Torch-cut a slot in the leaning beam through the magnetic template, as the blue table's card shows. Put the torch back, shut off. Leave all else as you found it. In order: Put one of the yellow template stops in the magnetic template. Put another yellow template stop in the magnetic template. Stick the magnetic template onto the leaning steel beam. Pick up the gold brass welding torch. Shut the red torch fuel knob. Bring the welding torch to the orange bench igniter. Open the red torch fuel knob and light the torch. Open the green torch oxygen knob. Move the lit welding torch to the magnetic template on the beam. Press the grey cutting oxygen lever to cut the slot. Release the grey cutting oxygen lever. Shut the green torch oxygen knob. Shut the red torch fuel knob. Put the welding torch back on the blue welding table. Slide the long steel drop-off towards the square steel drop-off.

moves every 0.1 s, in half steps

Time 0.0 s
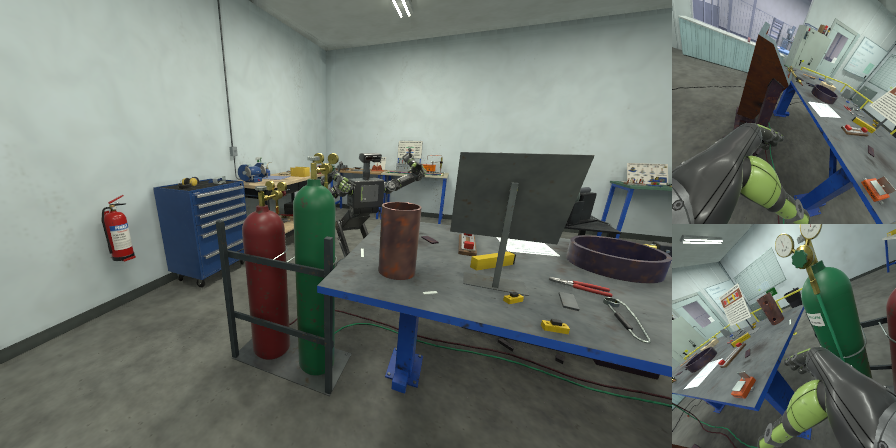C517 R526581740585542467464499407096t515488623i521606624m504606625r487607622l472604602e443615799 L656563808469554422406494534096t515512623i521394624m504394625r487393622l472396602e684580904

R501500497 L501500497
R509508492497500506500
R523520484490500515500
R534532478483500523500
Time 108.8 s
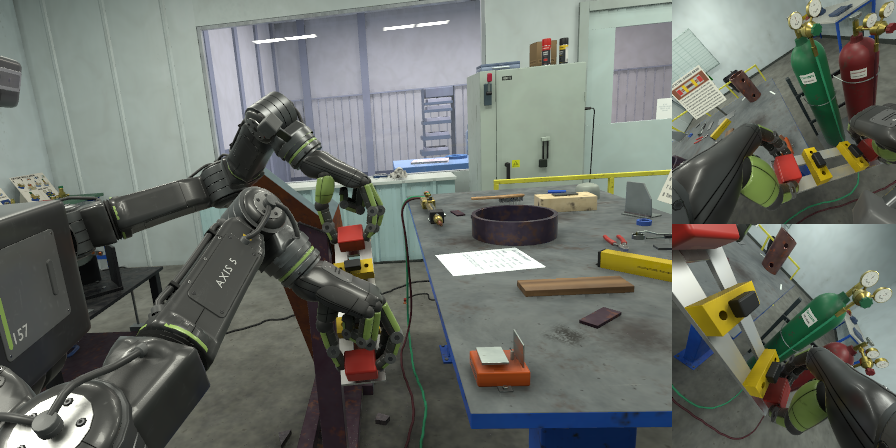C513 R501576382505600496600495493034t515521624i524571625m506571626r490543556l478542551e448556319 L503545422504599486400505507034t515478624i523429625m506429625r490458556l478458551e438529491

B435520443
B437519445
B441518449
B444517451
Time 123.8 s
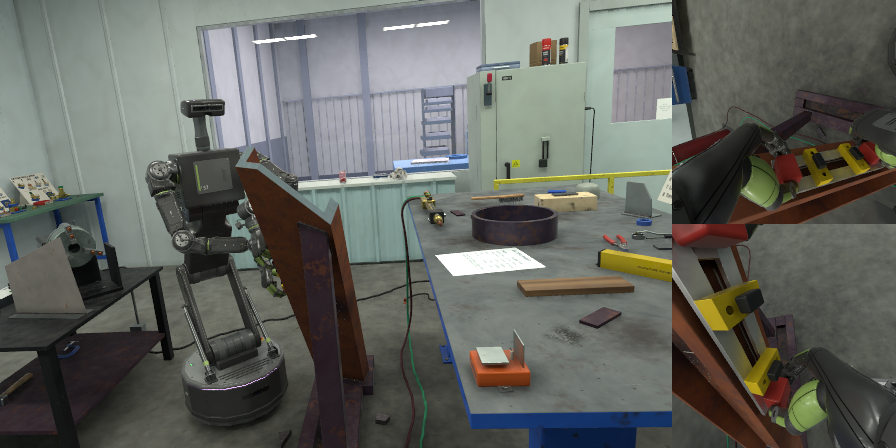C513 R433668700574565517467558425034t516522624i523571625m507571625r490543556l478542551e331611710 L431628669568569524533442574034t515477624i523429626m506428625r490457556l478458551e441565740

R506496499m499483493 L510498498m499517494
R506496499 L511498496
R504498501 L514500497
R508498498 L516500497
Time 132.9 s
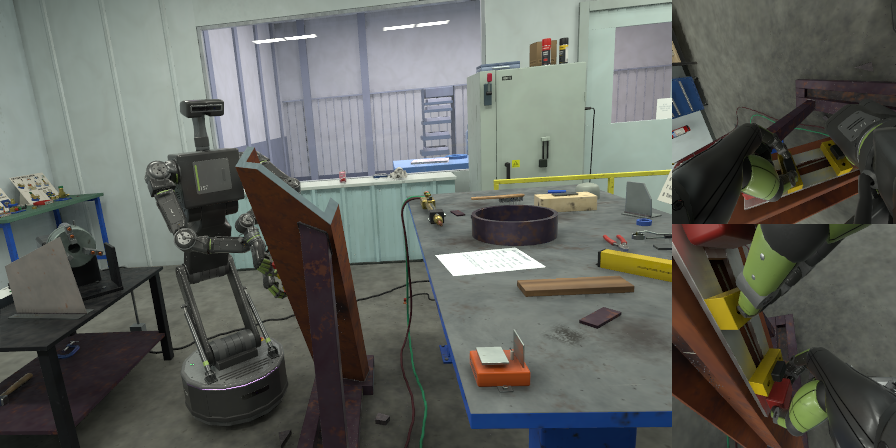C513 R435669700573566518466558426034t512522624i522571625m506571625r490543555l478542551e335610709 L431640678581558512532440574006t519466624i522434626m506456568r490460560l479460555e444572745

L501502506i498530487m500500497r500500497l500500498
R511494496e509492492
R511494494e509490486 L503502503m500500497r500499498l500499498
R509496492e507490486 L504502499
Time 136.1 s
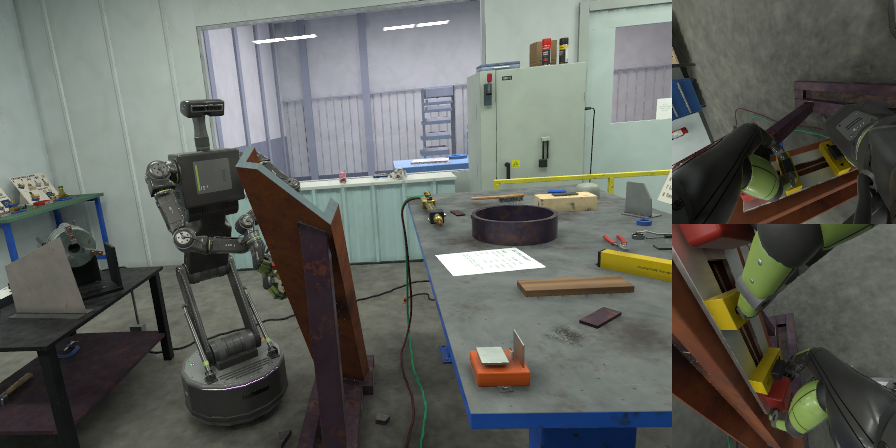C513 R434670700574565518467559426047t514516624i523578626m506578626r490542556l478541551e334609707 L431641678580558512533440573007t518466624i516434625m506455562r490457556l478458551e443572745

Ri500509499m500507499r500498507l501498506
Rt501499500i500501500m500501500r500499504l500499502 Lt501470486
Ri500497500m500498500l501498503
Rr500500502l501499503
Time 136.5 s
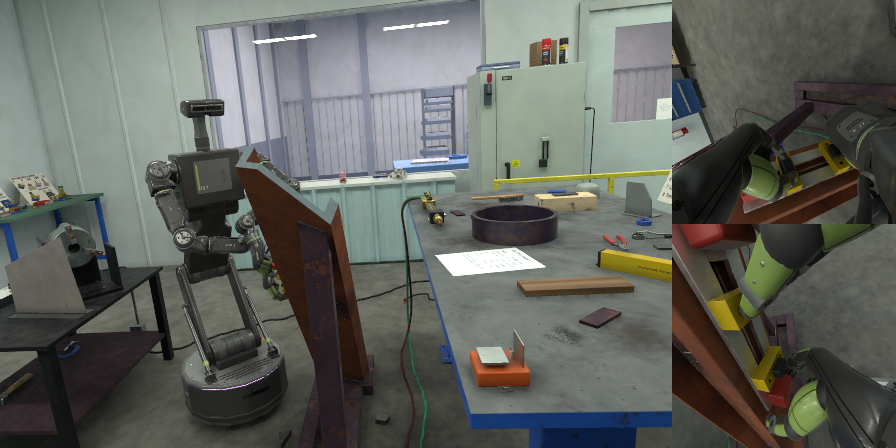C513 R434670700574565518467559426059t515511624i523585625m506584625r490540562l478540556e334609707 L430641678580558512533440573007t518466624i516434625m506455562r490457556l478458551e443572745

Rr500500502
Rr500500502
R503498497498500500500r500500502l500500501
R507498492496500499500r500500502
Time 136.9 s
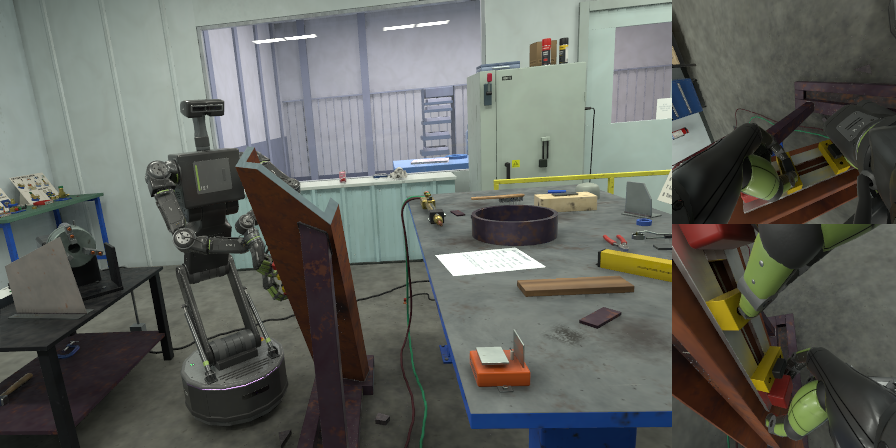C513 R434670699574565518467558426057t515511624i523583625m506583625r490540565l479539559e334609707 L430641678580558512533440573007t518466624i516434625m506455562r490457556l478458551e443572745

R505496495
R500496500i500500501l500501501
R498496502i501500501
hold
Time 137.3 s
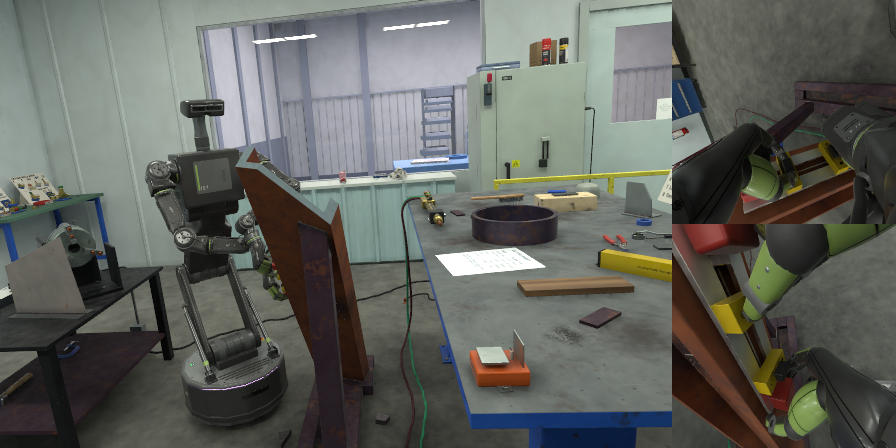C513 R435670699574565517467557425057t515511624i523583626m506583625r490540566l478539560e334609707 L430641678580558512533440573007t518466624i516434625m506455562r490457556l478458551e443572745

Ri501499500
hold
hold
hold
Ri500499500
R500500500
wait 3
R498498502
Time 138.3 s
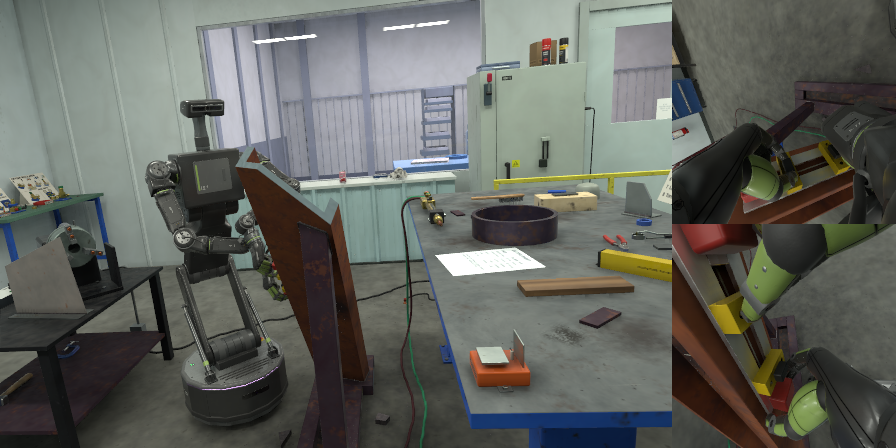C513 R435670698574565517467557425057t515511624i524582626m506583625r490540566l478539560e334609707 L430641678580558512533440573007t518466624i516434625m506455562r490457556l478458551e443572745

R493500506
R490500508
R486502509 Lt500470487
R484504512
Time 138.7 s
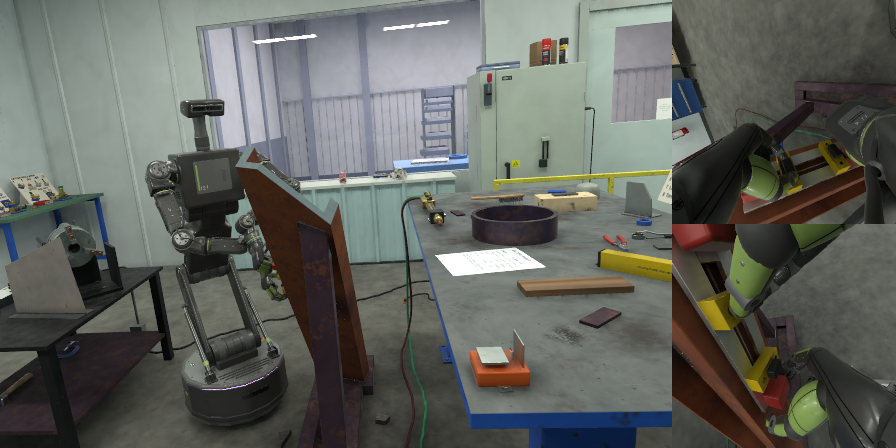C513 R432670700574565517467557425057t515511624i524582626m506583625r490540566l478539560e332610707 L430641678580558512533440573007t518466624i516434625m506455562r490457556l478458551e443572745

R485504514i500501500
R486506513
R488506511
hold
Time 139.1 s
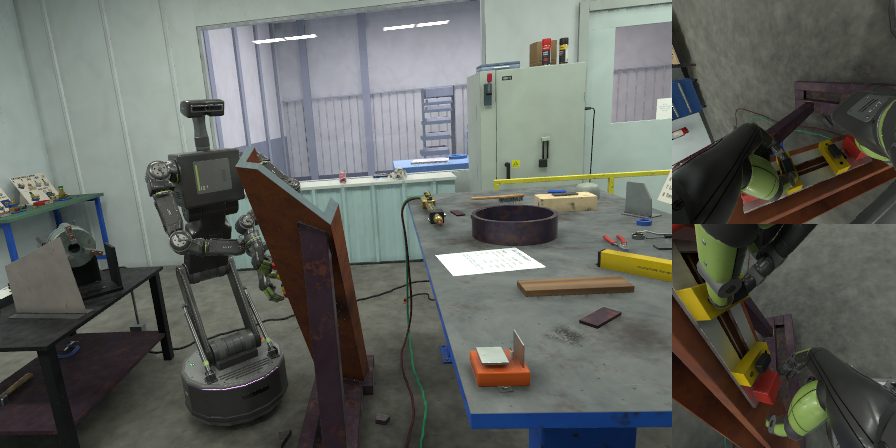C513 R429672702574565517467557425057t515511624i524582626m506583625r490540566l478539560e329611708 L430641678580558512533440573007t518466624i516434625m506455562r490457556l478458551e443572745

R499500504
hold
hold
L511494502
hold
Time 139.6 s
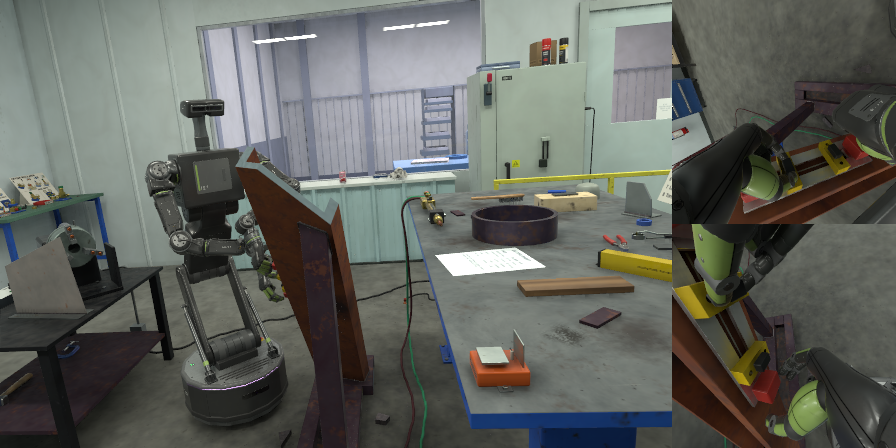C513 R429672702574565517467557425057t515511624i524582626m506583625r490540566l478539560e329612708 L430641678580558512533440573006t517466624i516433625m506455562r490457556l478458551e443572745

L511492504
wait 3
Lt500472487
hold
hold
L509494502
L507494503
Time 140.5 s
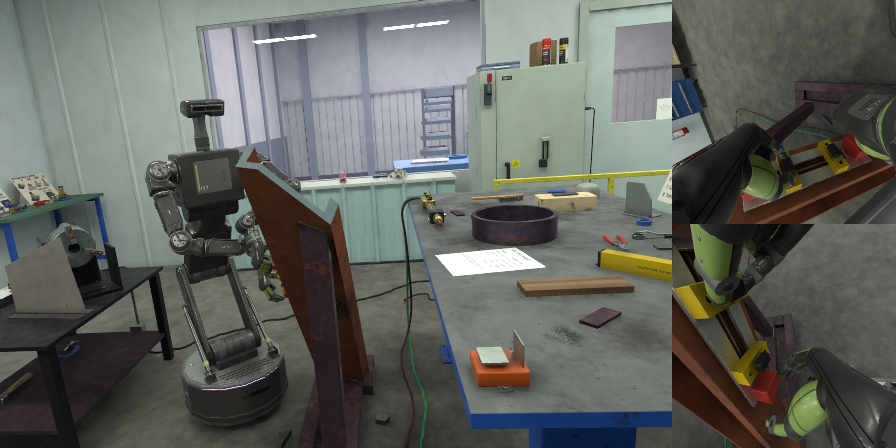C513 R429672702574565517467557425057t515511624i524582626m506583625r490540566l478539560e329612708 L431641678580559512533440573006t517465624i515432625m506455562r490457556l478458551e444572745

L502494502
L500494502
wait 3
Lt500486495i503517496
Lt501500500i500501500
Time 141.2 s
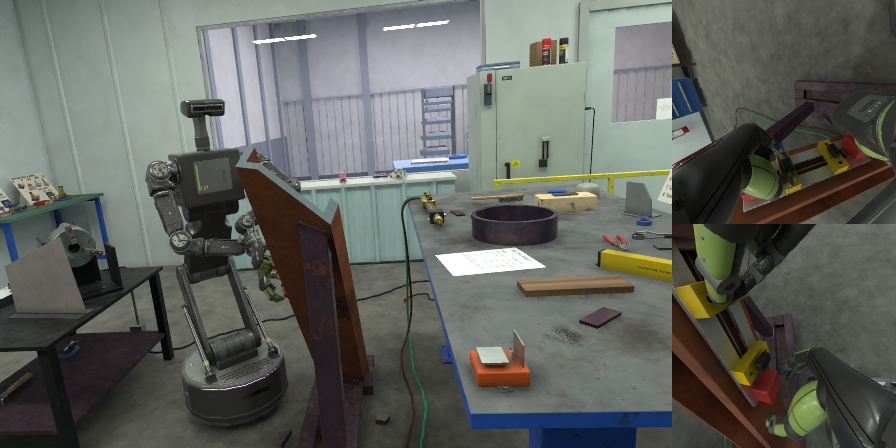C513 R429672702574565517467557425057t515511624i524582626m506583625r490540566l478539560e329612708 L430641678580558512532440573006t517465624i516432626m506455562r490457556l478458551e443572745

Lt500502500i500498500
Lt500504500i500496500
Lt499515500i500491500m500501503r500501502l500501501
Lt499515500i500491499m500501507r500503503l500500503
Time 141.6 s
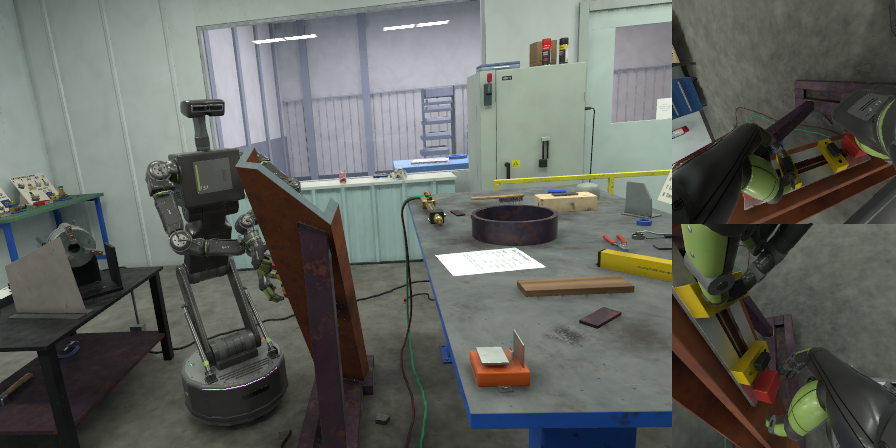C513 R429672702574565517467557425057t515511624i524582626m506583625r490540566l478539560e329612708 L431640678581558513532440573012t518469623i516427626m506456564r490458557l478459552e443572745

Lt497517500i499491499m500502507r500501505l500501503
Lt497514500i499491499m500501507r500501503l501502506
Lt499503500i499491500m500500505r500499505
Lt500498501m500499504r500501505l500500503
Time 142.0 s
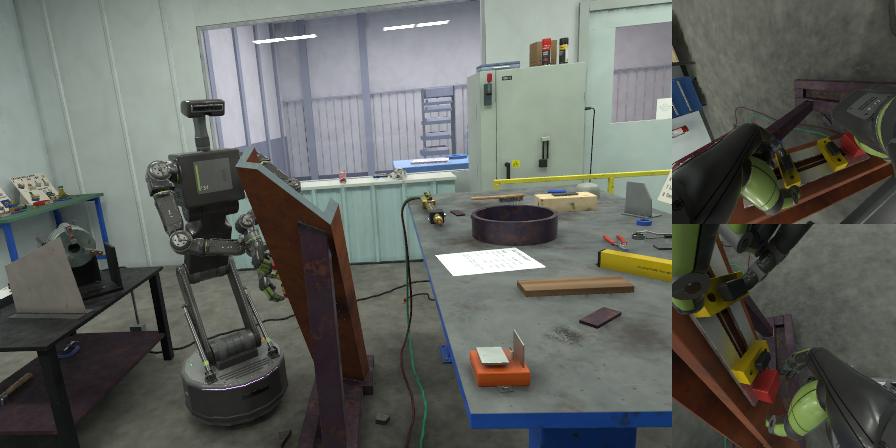C513 R429672703574565517467557425057t515511624i524582626m506583625r490540566l478539560e329612708 L431640679581558513531440573028t515484624i516424624m506457572r490459562l479461557e443572745

Li499491501r500501505l500500502
Li498490501
Lt500499500
Li498489501l501500501
hold
Li499488501
hold
L497500497i498487500
L496500499
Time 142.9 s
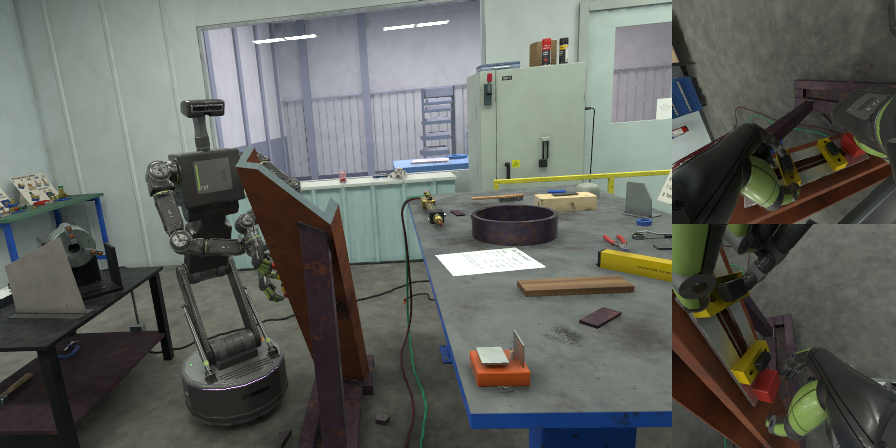C513 R429672702574565517467557425057t515511624i524582626m506583625r490540566l478539560e329612708 L431640679581558513531439573025t515481625i515424626m506456574r490460566l479460559e443572745

L494500499i498486499
L488498501i498486499
L482498502i499486499
R492498502 L476496503i499490500
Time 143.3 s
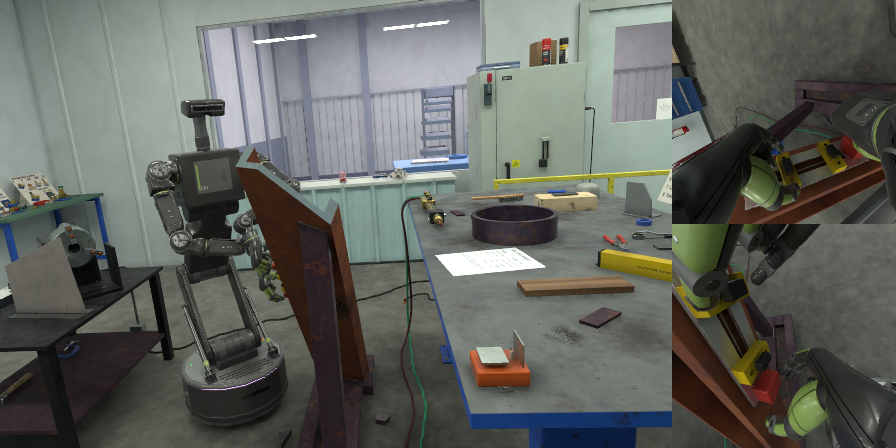C513 R429672702574565517467557425057t515511624i524582626m506583625r490540566l478539560e329612708 L429640679581558513532440573032t515481625i514411625m506456574r490460566l479460559e443572745

R485496505 L467492509i501510501
R476496511 L457486509i501515501
R470496515e474504493 L450476507i501513500
R468498513 L447468501
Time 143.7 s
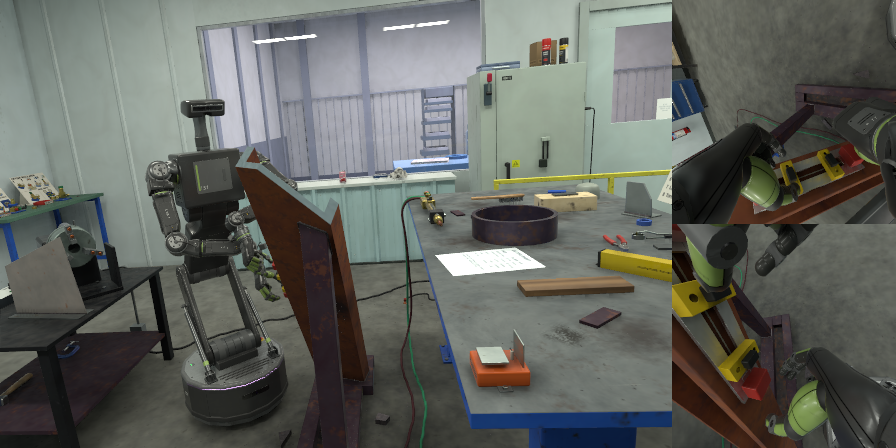C513 R425672704574565517467557425057t515511624i524582626m506583625r490540566l478539560e325613707 L421637680581558512532440573026t515481625i515423626m506456574r490460566l479460559e440572742

R470496511 L450464496
R470498511 L456466495i500501500
R472498512 L462470496
R480498511 L473478498
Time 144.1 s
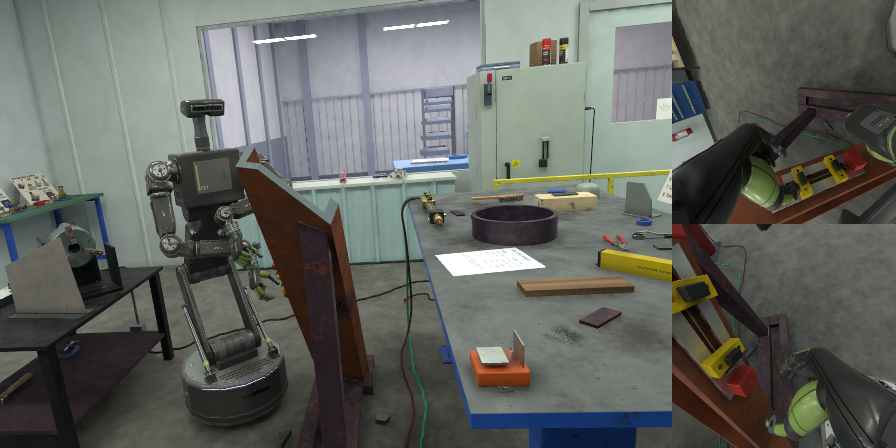C513 R418671707574565517467557425057t515511624i524582626m506583625r490540566l478539560e319614707 L410630678581558512532440573025t515481625i515425626m506456574r490460566l479460559e435571738

hold
L498496500
hold
hold
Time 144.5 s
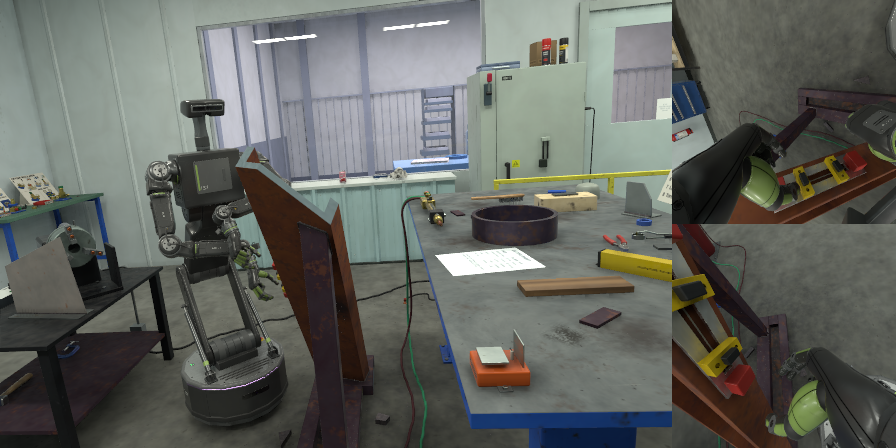C513 R418671707574565517467557425057t515511624i524582626m506583625r490540566l478539560e317614707 L410629678581558513532440573025t515481625i515425626m506456574r490460566l479460559e434570737

hold
hold
L497498503
hold
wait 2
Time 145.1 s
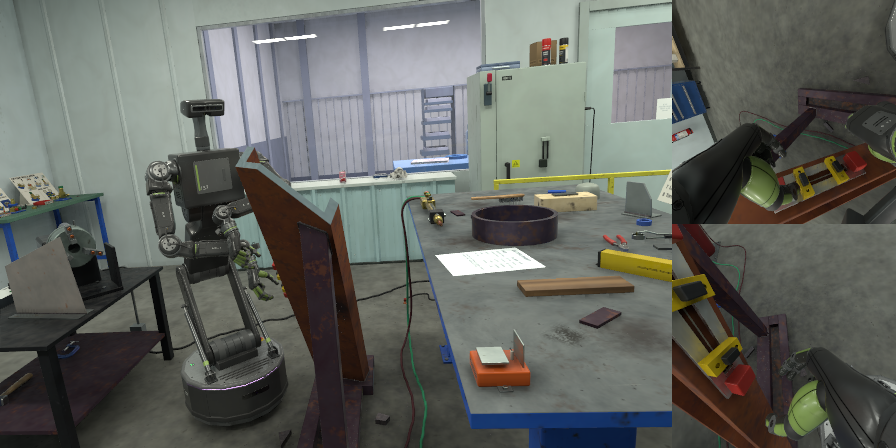C513 R418671707574565517467557425057t515511624i524582626m506583625r490540566l478539560e318614707 L409629678581558513532440573025t515481625i515425626m506456574r490460566l479460559e434570737

R481488496 L504464509t500511500i500489500
R461476488 L510430518t500521500i500479500
R448470485e445502491 L514408526e533452503
R441468482e438502495 L515398530
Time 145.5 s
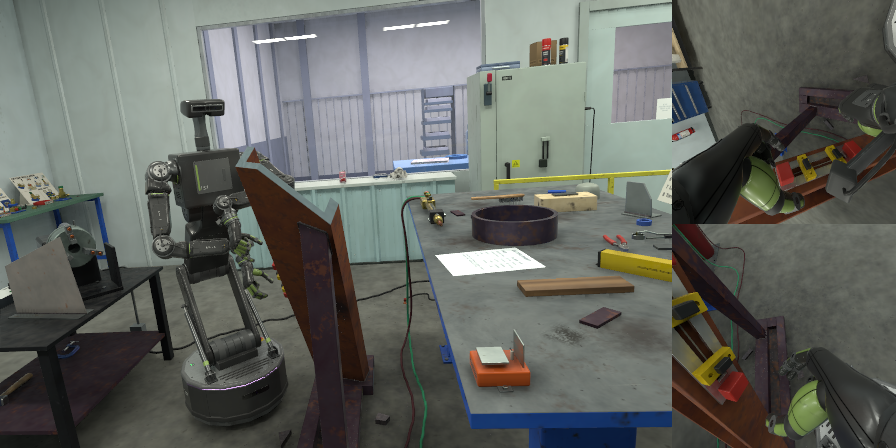C513 R411667704574565517467557425057t515511624i524582626m506583625r490540566l478539560e310614705 L411617681581558512532440574051t515497625i515407626m506456574r490460566l479460559e439564738

R437464481e434494488 L517392529498496500500
R436462479e436486479 L518396525495490503500e530440508
R442458476498500500500e443482473 L518416517489482506500e526432507
R447452473494498501500 L517436511486474511500e520434506
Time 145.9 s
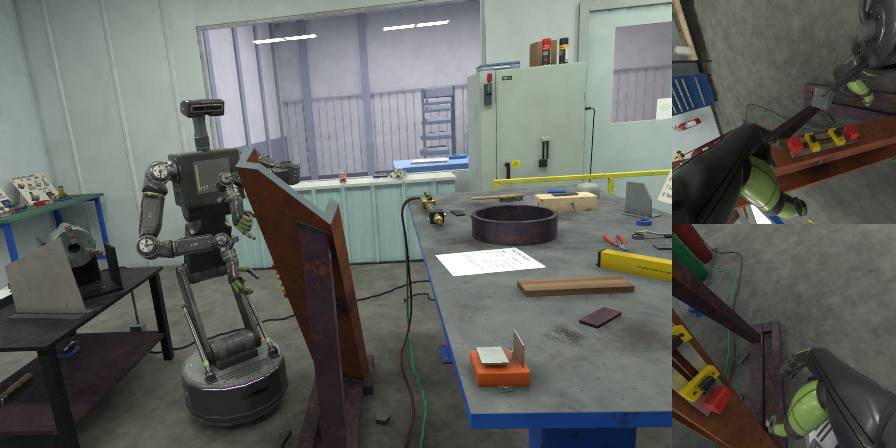C513 R399660700574565517467557425057t515511624i524582626m506583625r490540566l478539560e296612701 L414598686579560514530444577056t515502625i515405626m506456574r490460566l479460559e446551740

R457444470488496503500 L516452507483470514500e516450509
R467440468485494505500 L515460503481468514500e517458513
R480434465479494507500 L515464503481468514500e515470511
R488432466477492505500 L515470503483470514500e515488511
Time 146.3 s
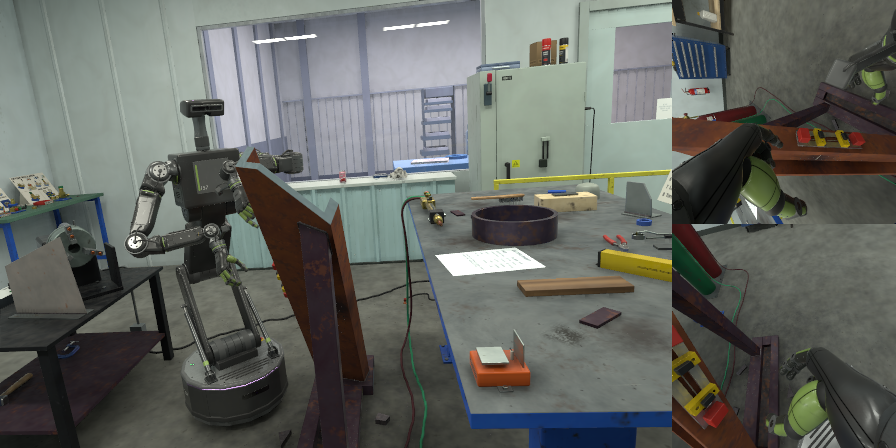C513 R390646691571569511468546417057t515511624i524582626m506583625r490540566l478539560e290607695 L417588687567571522514459590056t515502625i515405626m506456574r490460566l479460559e450542743

R493432469477492505500 L513474503483470514500e515498511
R495428466475492505500e504488483 L513474501481470514500e513484514
R495430466475492505500e505478468 L513476501480470512500e513474514
R493430467477492507500 L513476501480470512500e514482515
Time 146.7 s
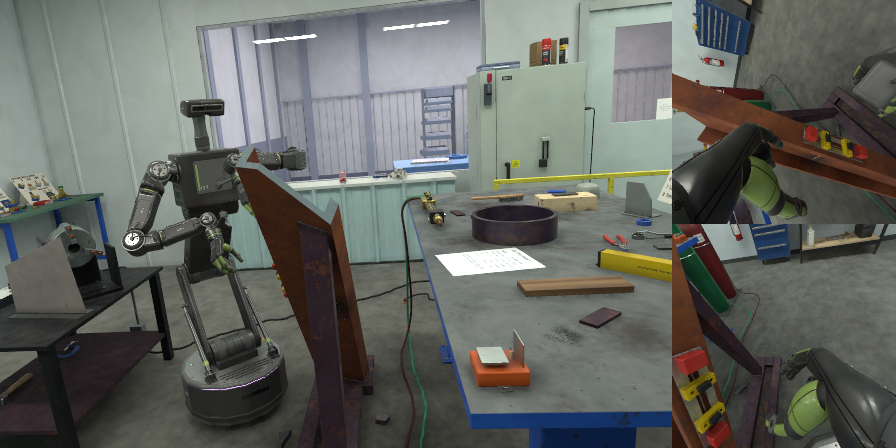C513 R388632683568573503473529408057t515511624i524582626m506583625r490540566l478539560e290603689 L420583687553581525496473596056t515502625i515405626m506456574r490460566l479460559e453539746

R492428465477492507500 L513476501483470514500
R493432467477490505500 L513478501483470514500
R494430464475490505500e500464471 L515478501481470514500e511496514
R492430465475492507500e501462469 L513480501481470514500e512480516
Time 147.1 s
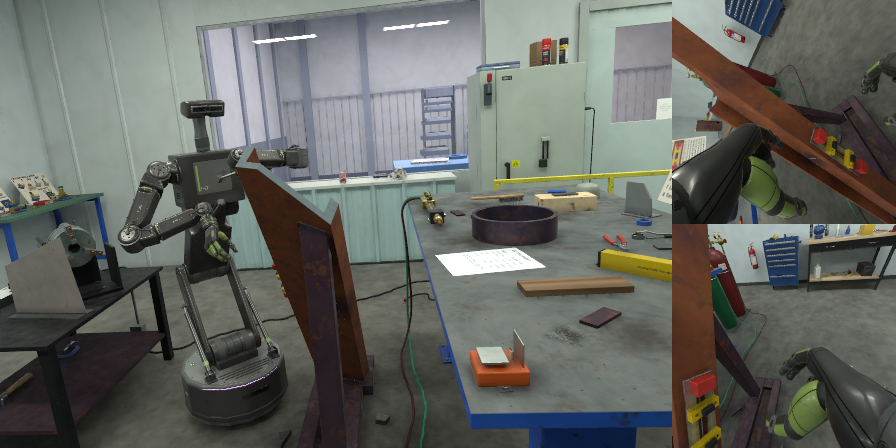C513 R386617675565576494478511403057t515511624i524582626m506583625r490540566l478539560e291597681 L422579687539589523476485596056t515502625i515405626m506456574r490460566l479460559e456538749

R493430467475492505500e502464471 L513480501480470512500e511480514
R493432467477492505500e498466472 L513480503482470512500
R493430467477492505500e498464472 L511480502481470514500
R493430467475492505500e495462475 L513480501481470514500
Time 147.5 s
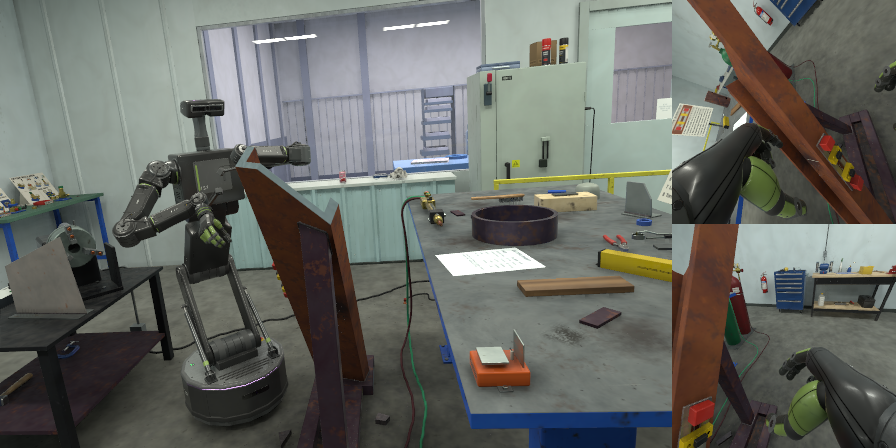C513 R385602667562577484484492402057t515511624i524582626m506583625r490540566l478539560e291589675 L424575686525596517456496590056t515502625i515405626m506456574r490460566l479460559e458536752

R493430467475492505500e493462477 L513480503483470514500e509486514
R492430465475492507500e489460476 L511480504481470514500e508478517
R493432467477492507500e489460478 L511480504480470512500
R493430467477492505500 L511480504482470512500
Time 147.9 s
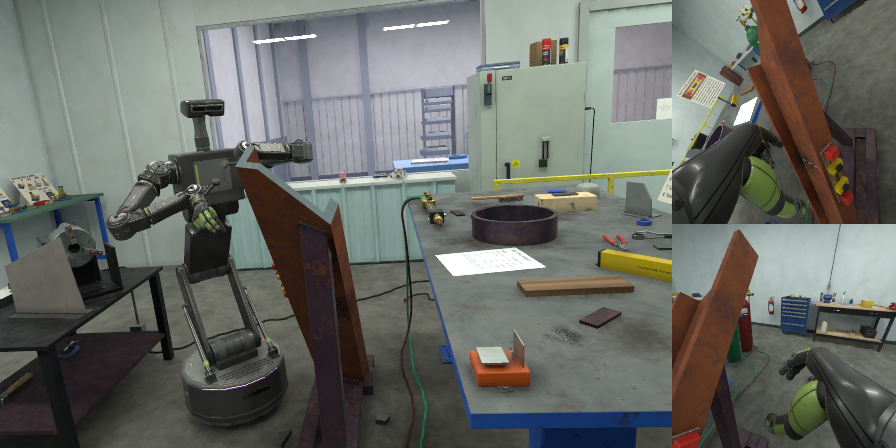C513 R384589659560576474491475404057t515511624i524582626m506583625r490540566l478539560e289580670 L426572686513599508439502579056t515502625i515405626m506456574r490460566l479460559e460533756

R493430467477492505500 L513480503483470514500e509498512
R493432467475492505500 L513482503481470514500e507484515
R490432465475492505500 L511482504481470514500e507484515
R491434467477492505500 L511480504481472514500
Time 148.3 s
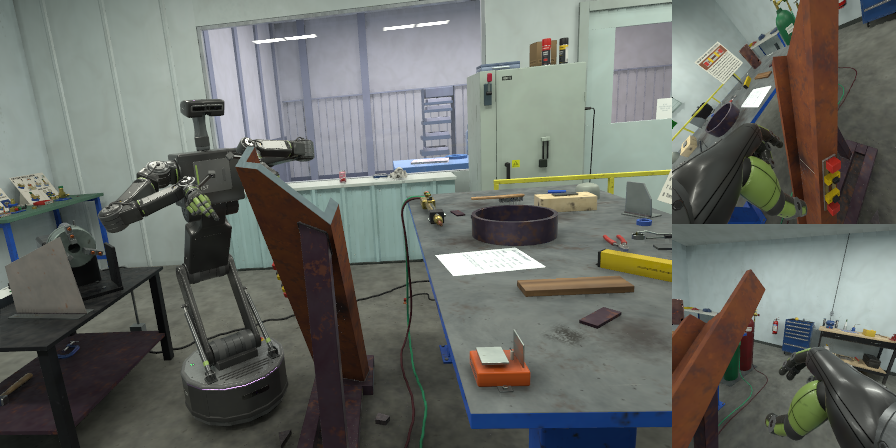C513 R382573650559572463499455411057t515511624i524582626m506583625r490540566l478539560e285571667 L429568686501600493421505560056t515502625i515405626m506456574r490460566l479460559e462531759

R492438471478492505500 L511480504483470514500e506496511
R495444475480492504500 L511482504482470512500e505480513
R495448475482494504500 L511484504482472512500e505482513
R495454478484494503500 L509484504484476512500
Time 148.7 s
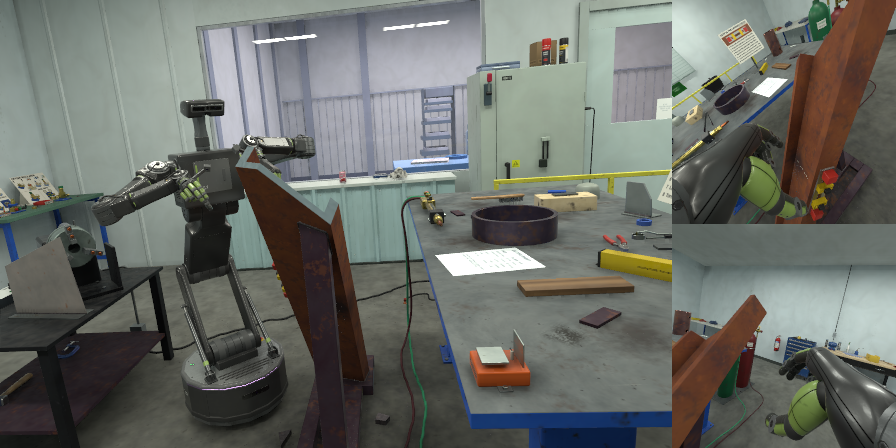C513 R381561643559568456505443418057t515511624i524582626m506583625r490540566l478539560e281565665 L431564685495598479409504541056t515502625i515405626m506456574r490460566l479460559e463528761

R494462483486496503500 L507486505488480509500
R495466487488496503500 L505488505490482508500e501494504
R497468486488496503500 L505490503490484508500e499484506
R497472488490496502500 L505492503491488506500e499484506
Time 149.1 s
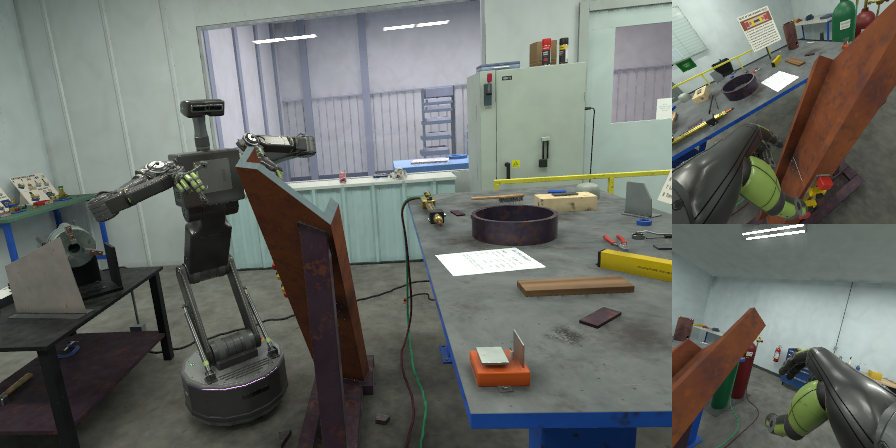C513 R380553639559565452509435424057t515511624i524582626m506583625r490540566l478539560e278561665 L432562685492595469404501527056t515502625i515405626m506456574r490460566l479460559e463527763

R499484496 L503496503497494503500
L501496504
hold
hold
B499501500
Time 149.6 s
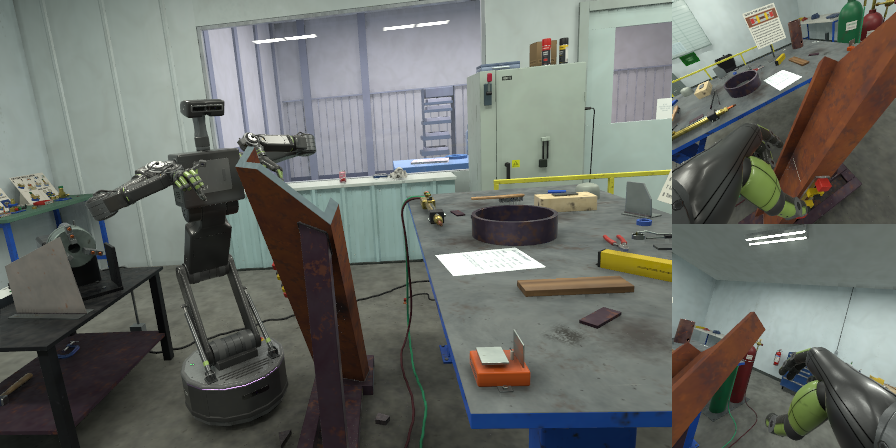C513 R380552638559564451510434426057t515511624i524582626m506583625r490540566l478539560e277560665 L432561685491594468403500525056t515502625i515405626m506456574r490460566l479460559e463526763

B496503500
R499496504 B492506499
B488510499
B484514499
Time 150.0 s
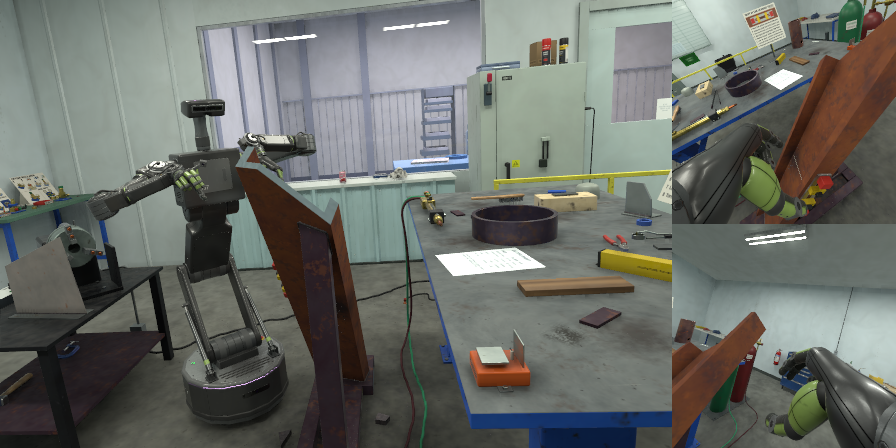C513 R379552642559564451510434426057t515511624i524582626m506583625r490540566l478539560e277560670 L432561689491594468403500525056t515502625i515405626m506456574r490460566l479460559e464526767

B480517499
B475520499
B471523499
B468526498
